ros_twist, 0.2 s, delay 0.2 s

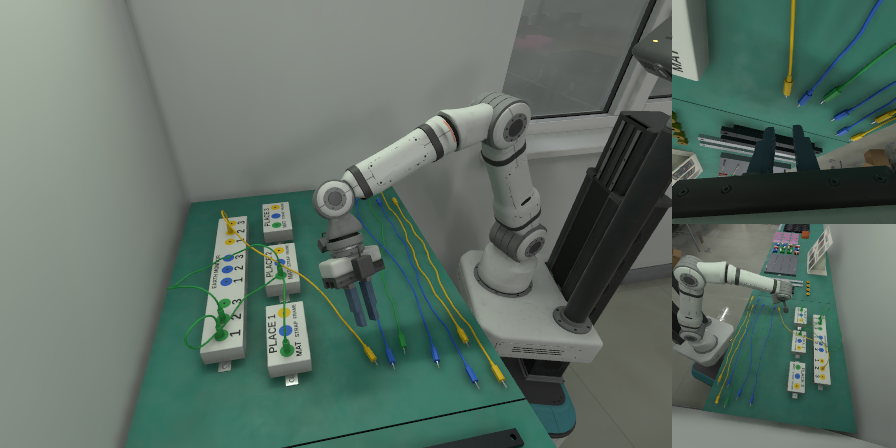R 465 387 901, -32 50 -80, -74 -67 -12, 20. Base. Camera 471 822 1424, 9 -81 -59, -99 -10 -1

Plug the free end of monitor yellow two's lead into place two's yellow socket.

twist: {linear: {x: -0.002, y: 0.005, z: -0.093}, angular: {x: 0.17, y: 0.38, z: -0.25}}
gripper: {position: 0.020}
cmd_vel: {linear: {x: 0.000, y: 0.000}, angular: {z: 0.00}}
